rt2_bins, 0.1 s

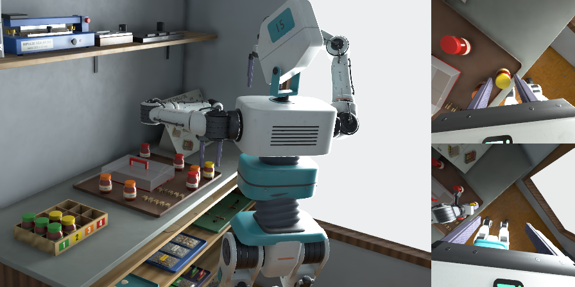R 436 -63 1278, 0 0 -100, 0 -100 0, 128. L 407 164 924, 0 0 -100, 6 -100 0, 62. Base. Camera -1414 636 1679, 91 -25 -33, -23 -97 8

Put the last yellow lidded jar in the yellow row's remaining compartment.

0 128 128 128 128 128 128 0 128 128 128 128 128 128 212 128 128 128
